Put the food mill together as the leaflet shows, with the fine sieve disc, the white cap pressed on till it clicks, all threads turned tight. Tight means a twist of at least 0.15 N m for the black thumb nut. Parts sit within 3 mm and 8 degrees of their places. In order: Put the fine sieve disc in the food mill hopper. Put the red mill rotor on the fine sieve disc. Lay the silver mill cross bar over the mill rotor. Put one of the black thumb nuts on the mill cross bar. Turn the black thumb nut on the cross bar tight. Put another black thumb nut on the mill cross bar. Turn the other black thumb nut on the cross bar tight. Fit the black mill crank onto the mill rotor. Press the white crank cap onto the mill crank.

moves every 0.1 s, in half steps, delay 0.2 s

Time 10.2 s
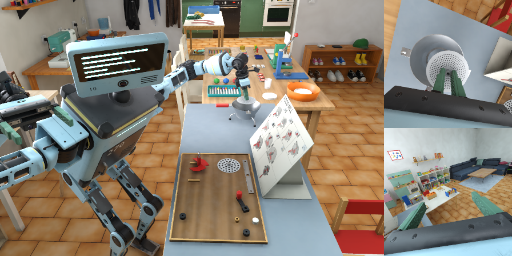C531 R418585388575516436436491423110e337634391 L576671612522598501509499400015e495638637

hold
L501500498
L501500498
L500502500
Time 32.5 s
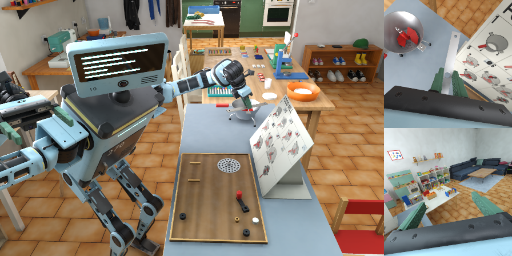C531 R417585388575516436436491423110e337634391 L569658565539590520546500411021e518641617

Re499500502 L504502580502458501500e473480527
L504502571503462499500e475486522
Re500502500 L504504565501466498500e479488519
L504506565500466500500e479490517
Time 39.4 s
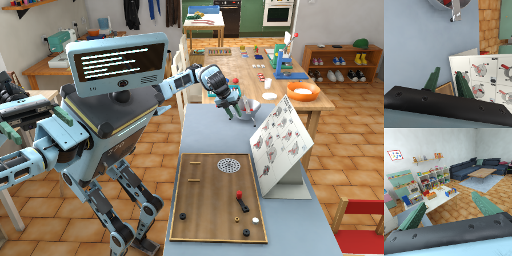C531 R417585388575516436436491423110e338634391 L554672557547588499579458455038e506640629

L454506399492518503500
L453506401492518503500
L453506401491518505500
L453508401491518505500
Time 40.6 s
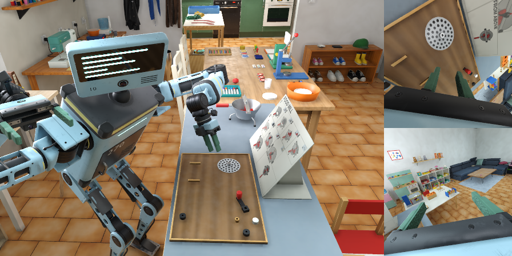C531 R417585388575516436436491423110e338634391 L522677488532589467559455433038e533626575

L453516408507516509500e494500393
L454518410517514512500
L452522414525514513500
L452524414530514515500
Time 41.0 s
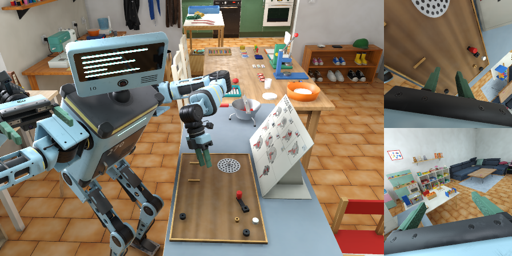C531 R418585388575516436436491423110e338634391 L513680469523591467554459426038e533626557

L452526416533514514500
L451528418531516514500
L454534419525516513500
L456542420517516512500
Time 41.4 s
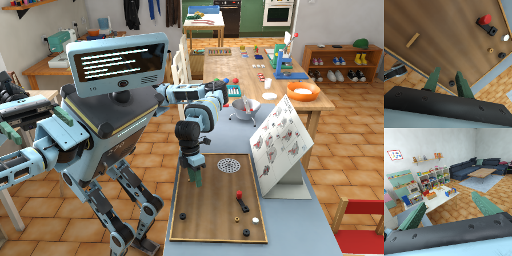C531 R418585388575516436436491424110e337634391 L501686448509599490547487413038e522630522

L466548433508514508500
L479548454500510504500
L491536474499506502500
L500516491
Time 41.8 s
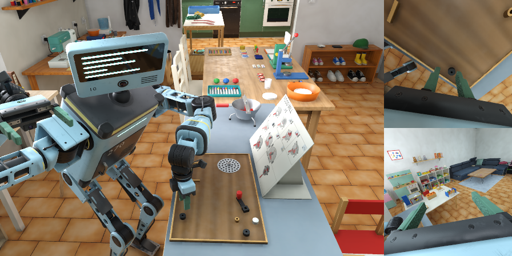C531 R417585388575516436436491424110e337634391 L492694433501600501538501407038e511636507

L501504498498500499500
hold
hold
hold
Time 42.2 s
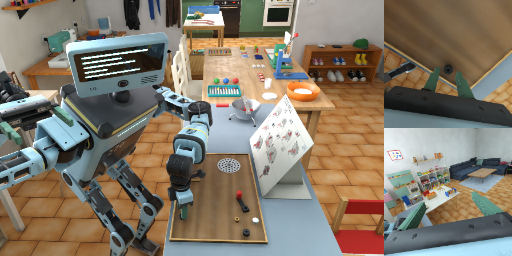C531 R418585388575516436436491423110e337634391 L491699430500600501535501406038e509639504

hold
L503498499
hold
hold
hold
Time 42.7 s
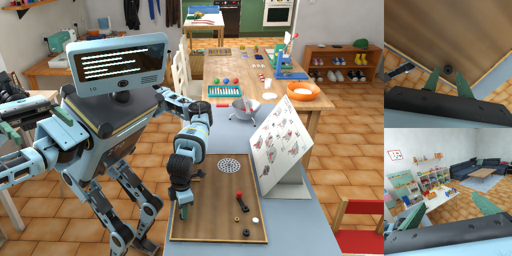C531 R418585388575516436436491423110e338634391 L491699430500600500535500406038e509639504

L498514499
L496528500
L497530501
L500522500
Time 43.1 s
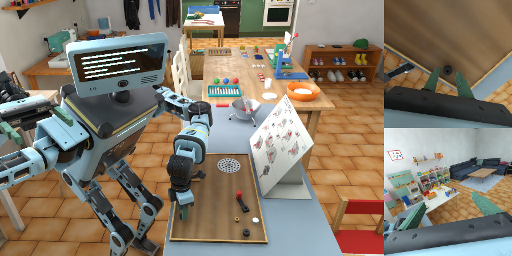C531 R418585388575516436436491423110e337634391 L491702430500600500535500406038e509641504

L500512500
hold
hold
L500500500498502499475
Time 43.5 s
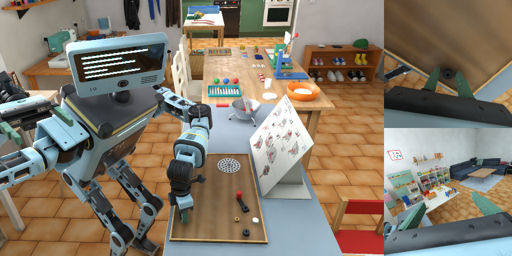C531 R418585388575516436436491423110e337634391 L491705430500600500535500406038e509643504

hold
L501500498500500500500
hold
L500500500
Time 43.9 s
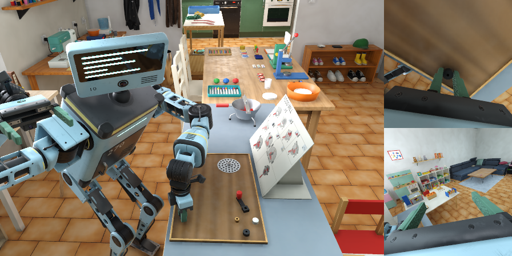C531 R418585388575516436436491423110e337634391 L491705430500600500535500406023e509643504

hold
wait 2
L507478514500494500500
L514456532500488500500
L526452557496482498500
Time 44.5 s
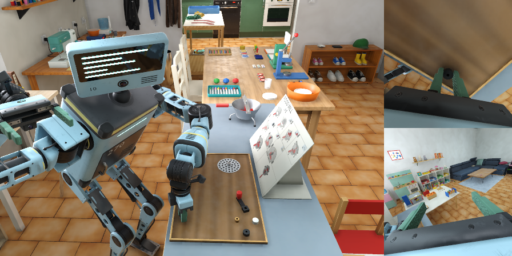C531 R418585388575516436436491423110e337634391 L491705430500600500535500406023e510641505

L535458576492476499500e565464582
L541464586486474496500e566464598
L543468586481474494500e562470610
L543472586477474492500e553474614
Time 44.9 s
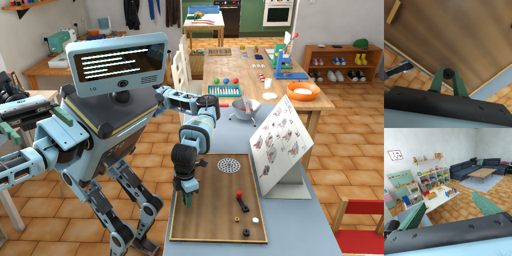C531 R418585388575516436437491423110e338634391 L497694444502600494549494413023e523634522

L543474586478474490500
L545474587480474491500
L546476590482474492500
L545476592488474493500
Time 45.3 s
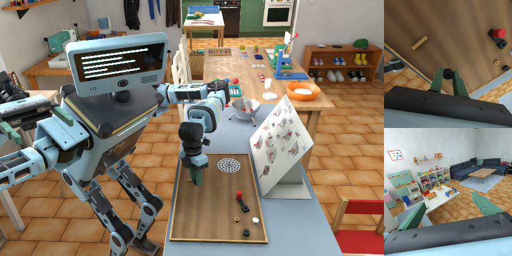C531 R418585388575516436437491423110e338634390 L507688463511597479564476427023e532629548

L543478593493474495500
Re497498501 L542478590496476498500e504540596
L543480591500476500500e502582586
L546484594503472499500e495584581
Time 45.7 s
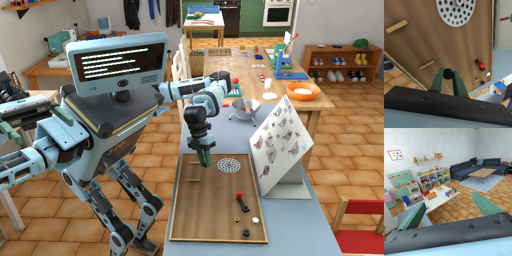C531 R417585388575516436437491423110e338634391 L516683483521594473576467444023e535632572

L547484597503472499500e486564583
L545484598503474499500e477534584
L543484597503474499500e471508588
L543484597503472499500
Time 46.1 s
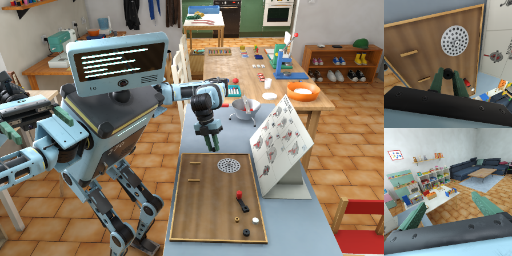C531 R418585388575516436436491423110e338634390 L525679502525594477585467458023e533644586

L545484598504472500500
L545484598504474500500
L543486597503474499500
L543486597503472499500
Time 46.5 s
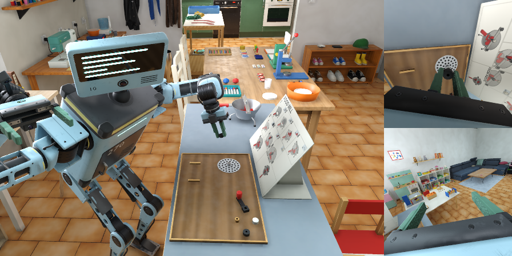C531 R418585388575516436436491423110e338634391 L536675526530594485592467478023e522644611

L543486597503472499500
L543486597503474499500
L542488599503474499500
L544488600503472499500
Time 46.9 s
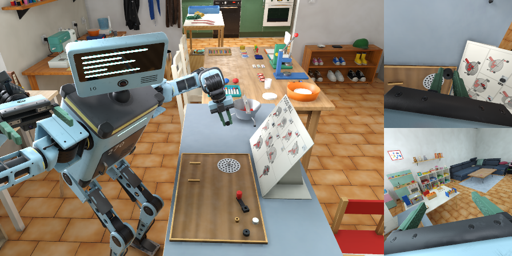C531 R418585388575516436436491423110e338634391 L545672548533594493594467497023e510642626

L542490599502474501500
L543490597502474501500
L543490597500474500500
L543492597500474500500e468500523
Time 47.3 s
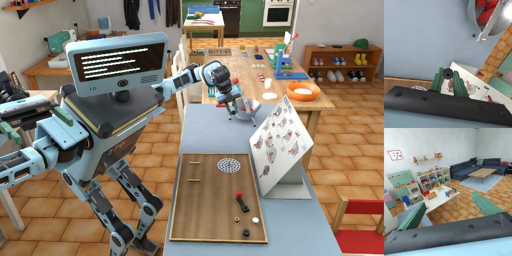C531 R418585388575516436436491423110e338634391 L555669571533594501593467516023e499640635

L540494598498474504500
L538494597497472512500
L537498595495474517500
L536500592493474521500
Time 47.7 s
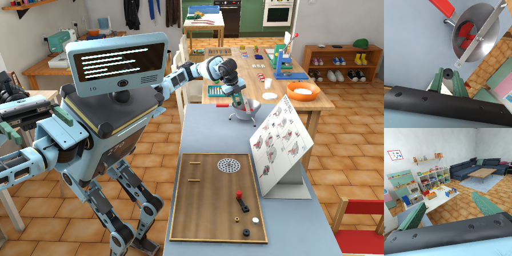C531 R417585388575516436436491423110e338634391 L564668593530595506589470535023e494640638

L535500591492474523500
L535504589492474523500
L537508590490474522500
L537516590493474517500
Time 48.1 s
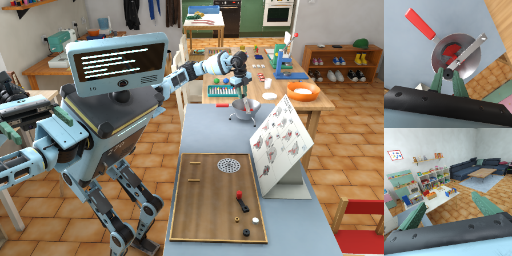C531 R417585388575516436436491423110e338634391 L571668611514599505584485552023e496640636

L539524587495474511500
L530532567498480506500
L519536541501484503500
L511524520503490499500
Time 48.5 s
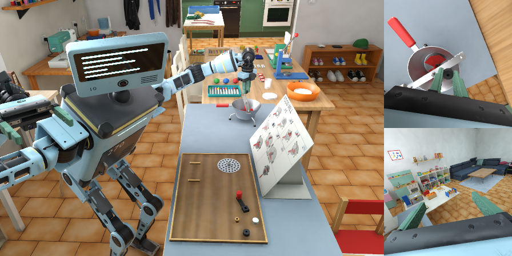C531 R418585388575516436436491423110e338634391 L579672633500600498572501569023e507641629

hold
hold
L500500500
hold
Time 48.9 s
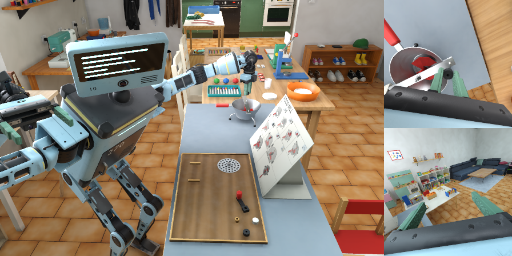C531 R417585388575516436436491423110e338634391 L581676637500600499568500573023e508642628

L495500507
L488500512
L488502512
L492502509
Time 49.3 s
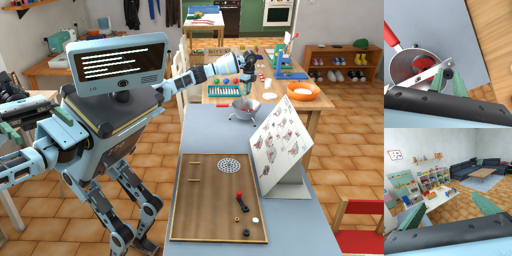C531 R418585388575516436436491423110e338634391 L580676639500600499568500573023e506642629

L495504507
L497504503
L497506501
L500510500
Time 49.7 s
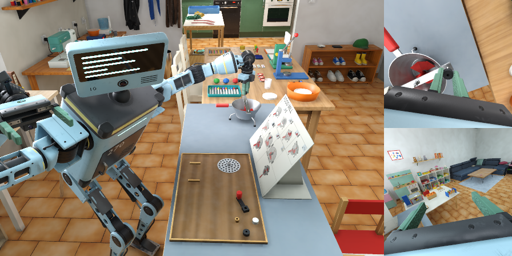C531 R418585388575516436436491423110e338634391 L579677640500600499568500573023e505641630

L500508500
hold
hold
hold
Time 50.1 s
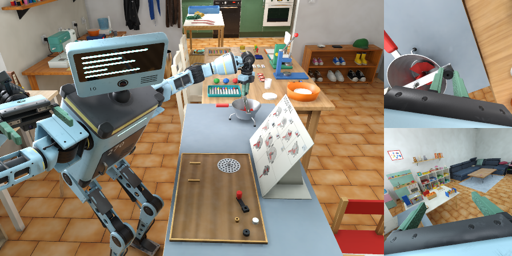C531 R417585388575516436436491423110e338634391 L578678640500600499568500573023e504642631

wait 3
L499502502
hold
L500500500
hold
L500502500
L500508500
L500510500500520500500
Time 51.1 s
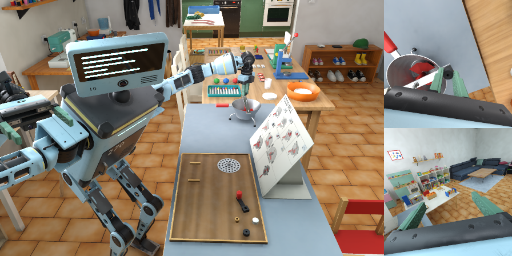C531 R418585388575516436436491423110e338634391 L578679640500600499568500573023e504642631

L500506500500562500500
L500502500500596500500
L500502500500606500500
L500502500500606500500
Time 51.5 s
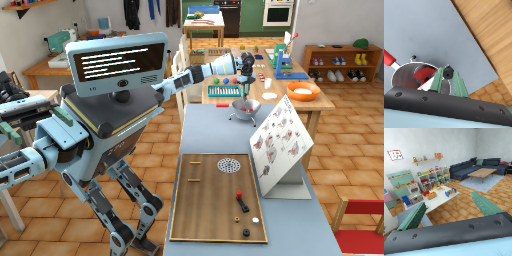C531 R417585388575516436436491423110e338634391 L578680640500600499587500549023e504642631

L500502500500606500500
L500502500500606500500
L500502500500606500500
L502502501500606500500
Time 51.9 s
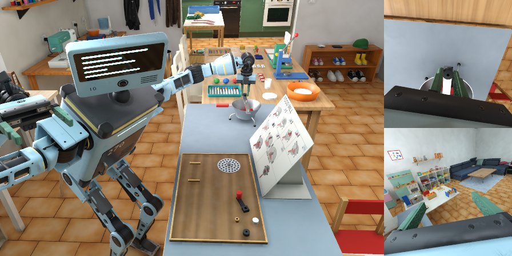C531 R417585388575516436436491423110e338634391 L578680640500600500592500460023e504642631

L502502501500606500500
L502502501500606500500
L502502501500606500500
L502502501500608500500
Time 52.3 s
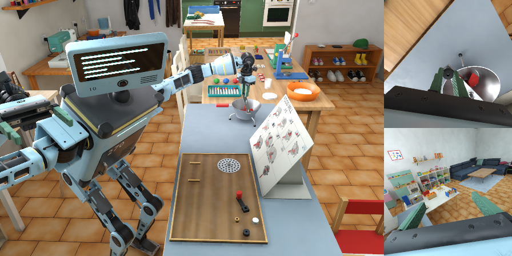C531 R417585388575516436436491423110e338634391 L578680640500600500534500406023e504642631

L502502501500606500500
L502502501500606500500
L502502501500608500500
L502502501500608500500
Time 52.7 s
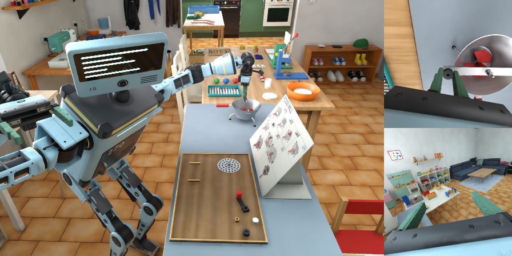C531 R417585388575516436436491423110e338634391 L578680640500600500464500407023e503642631

L502502501500606500500
L502502501500606500500
L502502501500606500500
L503502499500606500500
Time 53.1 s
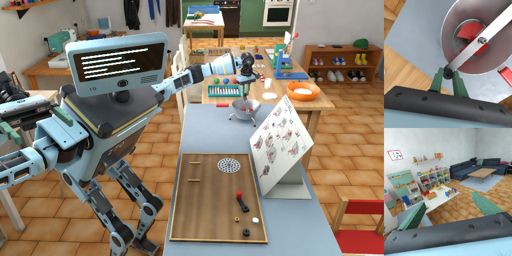C531 R417585388575516436436491423110e338634391 L578680640501600500407501463023e503642632

L501502498500606500500
L501502498500608500500
L500502500500606500500
L500502500500606500500
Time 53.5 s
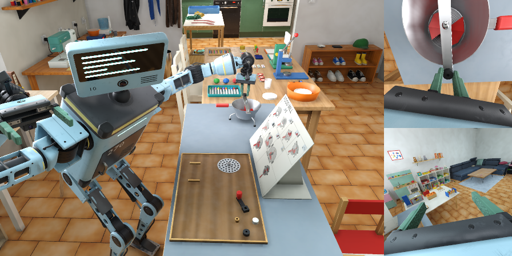C531 R418585388575516436436491423110e338634391 L578680640501600500414501551023e503641632

L500502500500606500500
L501502498500586500500
L500502500500544500500
L500502500500512500510
